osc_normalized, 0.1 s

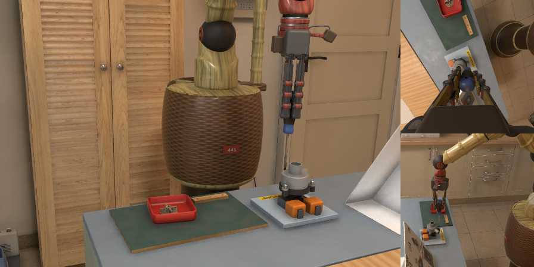R 635 -46 246, 0 0 -100, -96 28 0, 30. Base. Camera 1520 -568 445, -91 32 -26, 32 95 2

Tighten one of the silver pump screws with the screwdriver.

[0.004, 0.000, 0.000, 0.003, -0.004, 0.357, 0.68, 0.000, 0.000, 0.000]
